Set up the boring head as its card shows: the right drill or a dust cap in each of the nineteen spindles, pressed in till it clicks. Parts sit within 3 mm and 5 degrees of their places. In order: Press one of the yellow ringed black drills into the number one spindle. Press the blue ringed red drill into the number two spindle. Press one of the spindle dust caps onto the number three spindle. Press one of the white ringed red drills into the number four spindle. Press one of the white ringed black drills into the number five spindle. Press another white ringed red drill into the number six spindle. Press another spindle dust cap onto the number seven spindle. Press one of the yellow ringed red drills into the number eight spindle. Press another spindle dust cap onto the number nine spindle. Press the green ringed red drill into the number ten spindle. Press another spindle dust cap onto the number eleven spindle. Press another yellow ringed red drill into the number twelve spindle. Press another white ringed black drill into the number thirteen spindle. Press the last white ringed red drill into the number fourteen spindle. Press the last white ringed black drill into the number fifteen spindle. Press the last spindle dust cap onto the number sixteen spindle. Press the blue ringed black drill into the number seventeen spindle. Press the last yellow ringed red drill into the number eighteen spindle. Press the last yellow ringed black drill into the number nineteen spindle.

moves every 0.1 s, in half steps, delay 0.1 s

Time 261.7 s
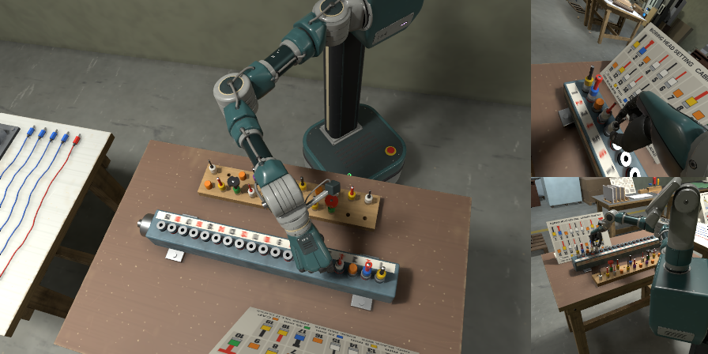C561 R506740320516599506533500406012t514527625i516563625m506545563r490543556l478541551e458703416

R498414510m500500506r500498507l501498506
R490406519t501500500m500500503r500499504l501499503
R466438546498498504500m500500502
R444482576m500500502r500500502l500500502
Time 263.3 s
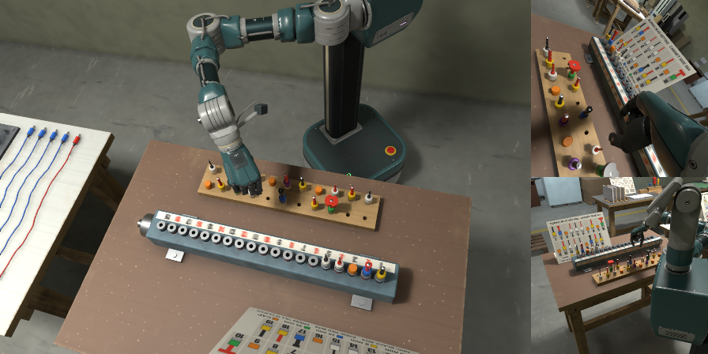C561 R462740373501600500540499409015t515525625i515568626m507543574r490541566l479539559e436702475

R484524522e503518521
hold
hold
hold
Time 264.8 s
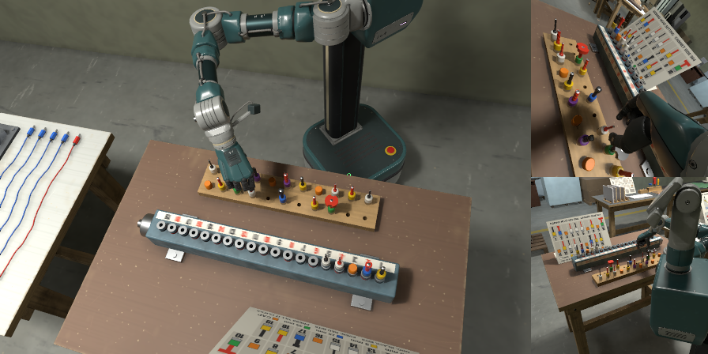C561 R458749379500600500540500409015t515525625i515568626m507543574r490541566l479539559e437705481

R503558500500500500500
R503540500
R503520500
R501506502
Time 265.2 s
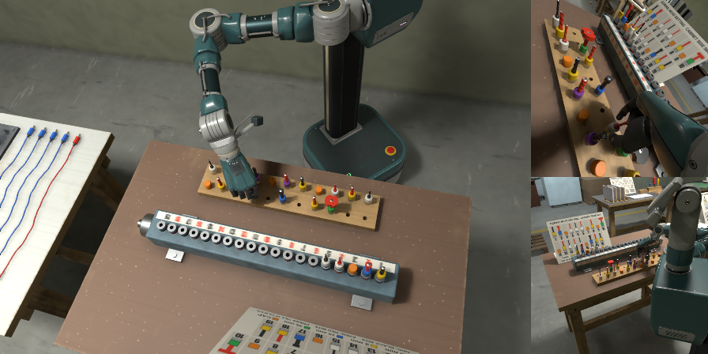C561 R458761379501600500541500409015t515525625i515568626m507543574r490541566l479539559e437706481

hold
hold
R503500500t500503500i500496500
R500502500t500506500i500494500
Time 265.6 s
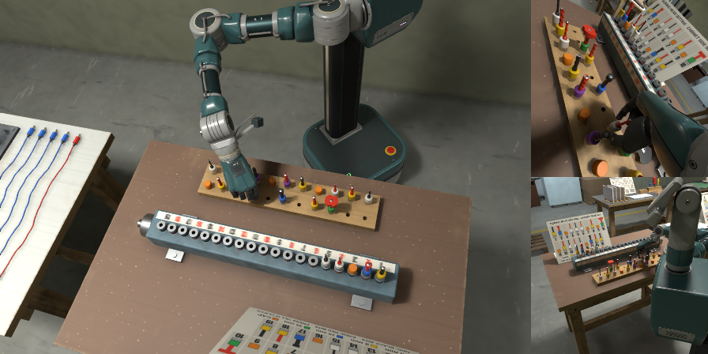C561 R458762379500600500541500409015t515525625i515568626m507543574r490541566l479539559e437706481

Ri500494500
R503502500t500505500i501493500
Rt500502500i500498500
Rt501510497i502489496m500500499r500500499l500500499
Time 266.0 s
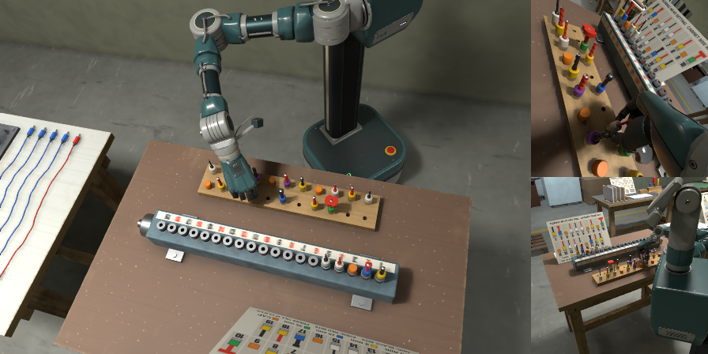C561 R458762379500600500541500409008t515530625i516562626m507543574r490541566l479539559e437706481

R501500502t502521492i503479491m500500497r500500497l500500497
Rt503528488i505472487
R501492502m500500497r500500497l501500497
R503484500m500500497r500500497l501501498
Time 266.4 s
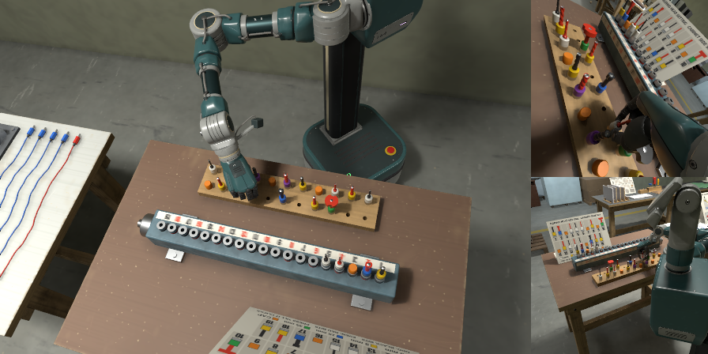C561 R458762379500600500541500409005t516532624i516560625m507544571r490541563l479539557e437706481

R503464500m500500497l501501498e500504500
R505444496m500500497r500500497l500500498
R517424480
R531420460m500500497r500501497l500500498
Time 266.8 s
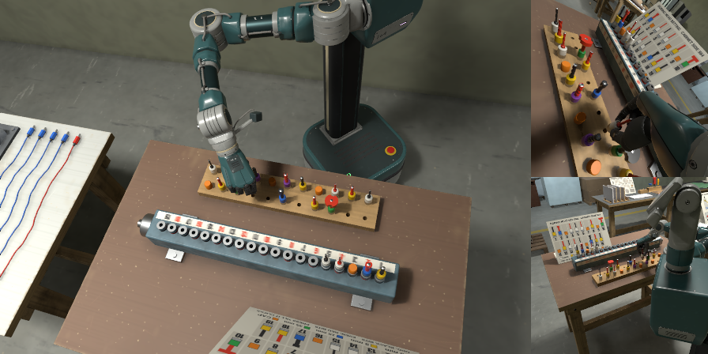C561 R458753378500600500541500409005t516532624i516560625m507544568r490541560l479540554e437706481

R547436435500502500500
R556456422500504500500m500500497r500501498l500501498
R563472413500504500500e505492403
R564480412498506501500e512498399
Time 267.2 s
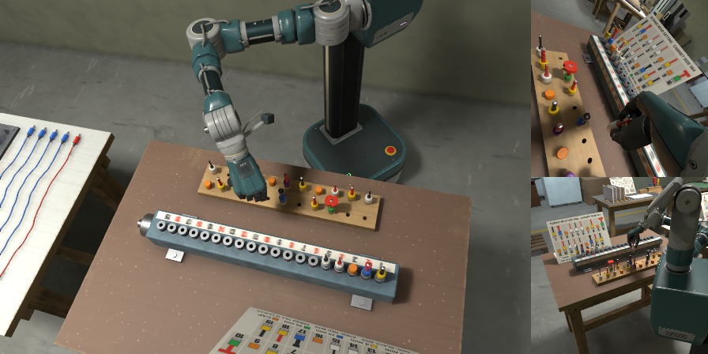C561 R468741364501600500539500408005t516532624i516561625m507544565r490541557l479541552e436702467

R564484412498506501500m500501498r499501499l500501499e520498398
R565482414498506501500e527498400
R564482415498506501500
R564484415
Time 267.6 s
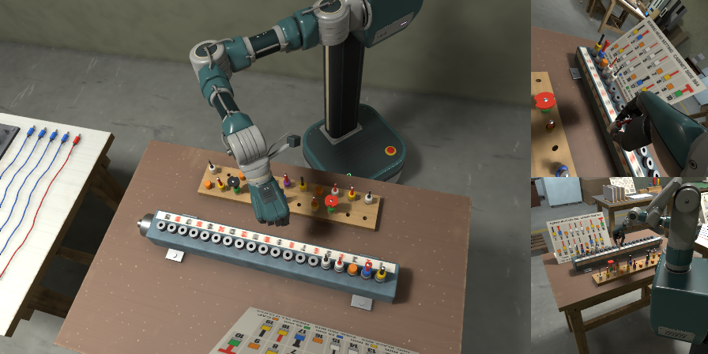C561 R482738345500600500535500406006t516532624i516561625m507545563r490542556l478542551e441701445

R561486415498504501500
R561488418
R551498434
R536506453497502500500
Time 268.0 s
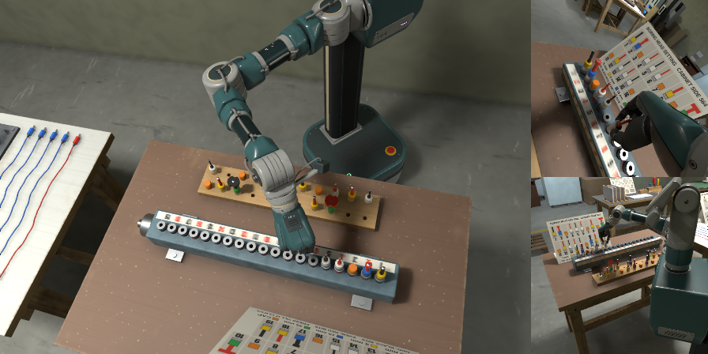C561 R496736327500600501533501406006t516532624i516561625m507545563r490542556l478542551e451701425

R517506477
hold
hold
hold
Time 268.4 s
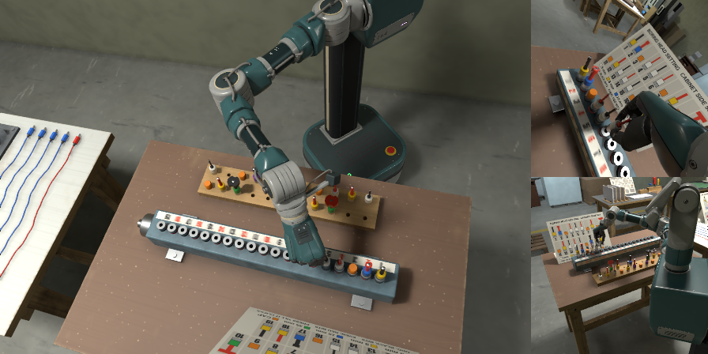C561 R499737322500600500532500405006t516532624i516561625m507545563r490542556l478542551e455701419

hold
hold
hold
R500496506
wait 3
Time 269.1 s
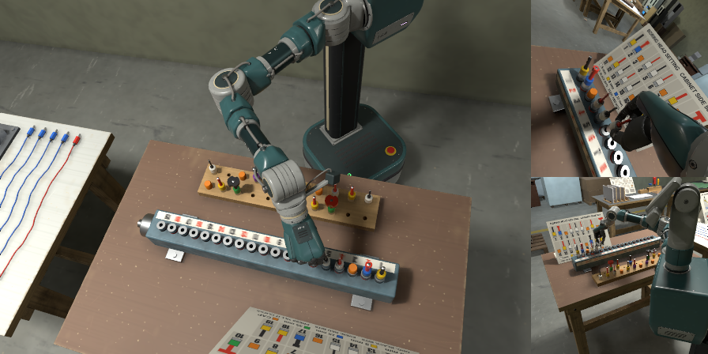C561 R499737322500600500533500405006t516532624i516561625m507545563r490542556l478542551e455701419

R501498502
R501502502
R501504502
R503504503
R503506503
R501508504
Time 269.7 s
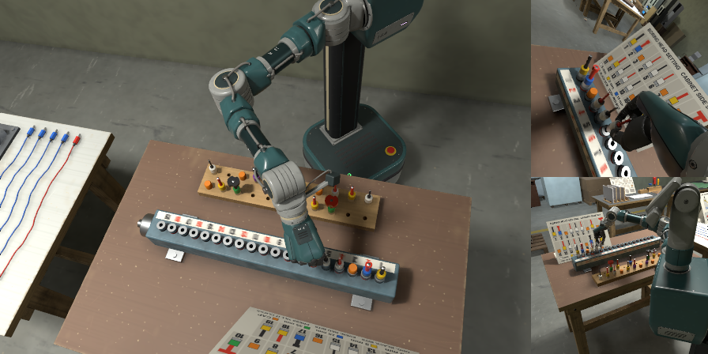C561 R499738322500600500532500405006t516532624i516561625m507545563r490542556l478542551e455702419

R500508503
R500508503
R501508502
R500510503
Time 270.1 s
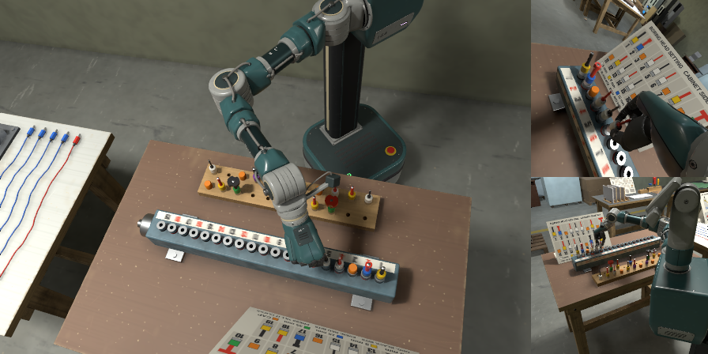C561 R499740322500600500533500405006t516532624i516561625m507545563r490542556l478542551e455702419

R501510504
R501510504
R501508502
R501512502
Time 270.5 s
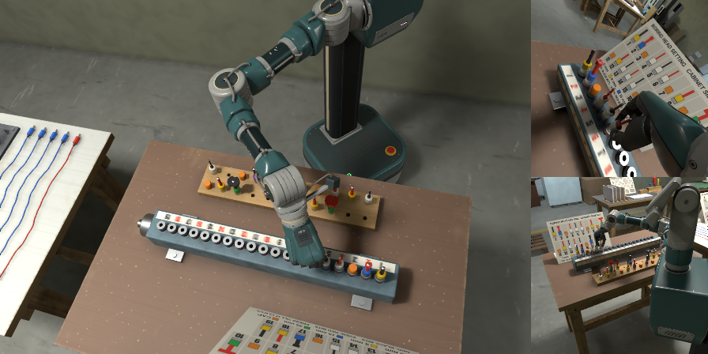C561 R499742322500600500532500405006t516532624i516560625m507545563r490542556l478542551e455702420

R501516502
R500520503
R500524503
R501528502
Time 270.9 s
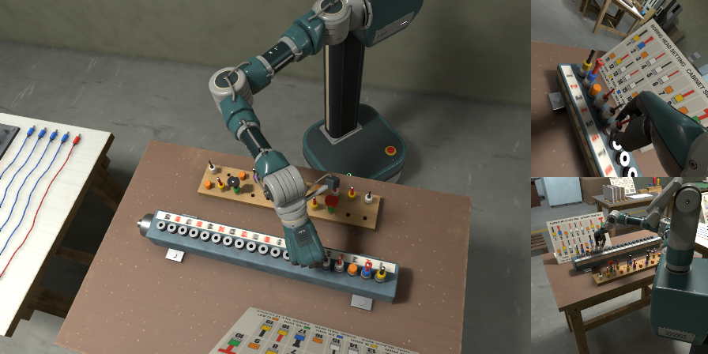C561 R499743322501600499532499405006t515532624i516560625m507545563r490542556l478542551e455702420

R501532502
R501500502501500502500
hold
hold
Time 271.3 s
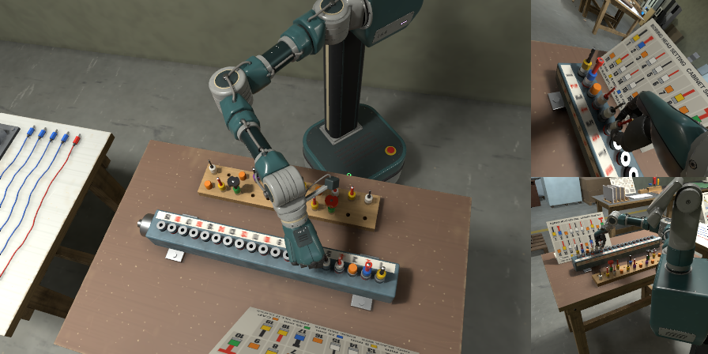C561 R499743322500600499532499405006t515531624i516559625m507545562r490542556l478542551e455702420

hold
hold
hold
R503494503503500500500
R503488503
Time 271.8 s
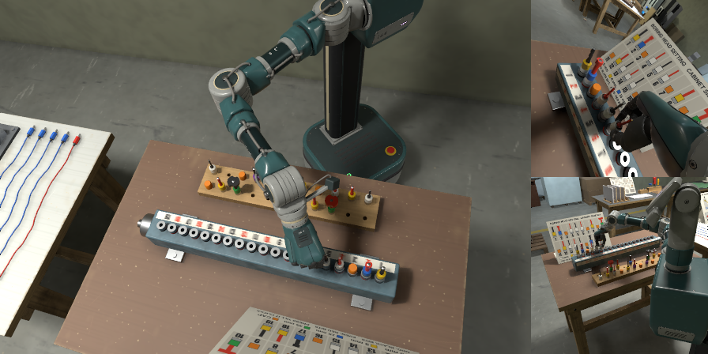C561 R499743322500600499532499405006t515531624i516560625m507545562r490542556l478542551e455702420

R503488503
hold
hold
Rt501515495i502486495
R501490504t501500500i500499500
